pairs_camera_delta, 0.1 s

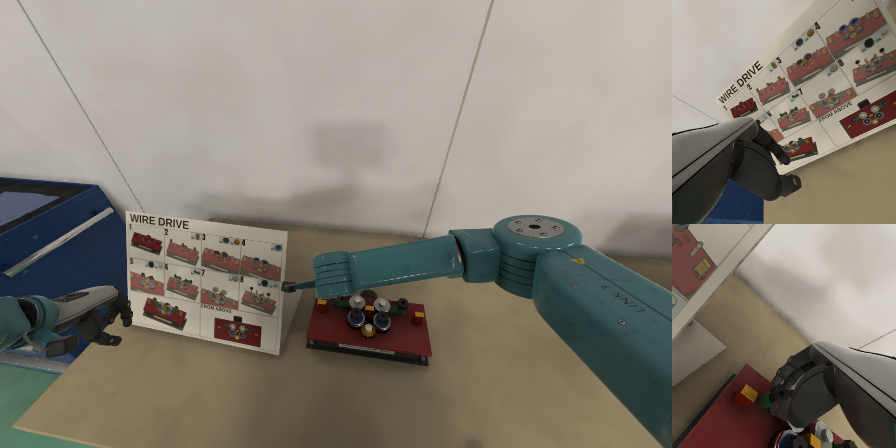R 4 173 587, 0 79 61, 21 -59 78, 16, tips 10 30 123, 25 59 125, 7 63 125. L -408 201 453, 0 79 61, 10 61 -79, 9, tips 15 -29 125, 15 -64 125, 6 -44 74. Base. Camera 599, 0 -79 -61

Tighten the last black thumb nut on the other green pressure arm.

R: position x=+2 y=+0 z=+0 rotation rx=+0.0 ry=+0.8 rz=+0.5 grip=-15 thumb thumb_x=+11 thumb_y=+34 thumb_z=-15 index index_x=-4 index_y=-16 index_z=-6 middle middle_x=-2 middle_y=-18 middle_z=-8 | L: position x=+0 y=+0 z=+0 grip=+1 thumb thumb_x=+0 thumb_y=+0 thumb_z=+0 index index_x=+0 index_y=+0 index_z=+0 middle middle_x=+0 middle_y=+0 middle_z=+0 | base forward=+0 left=+0 turn_left=+0.0
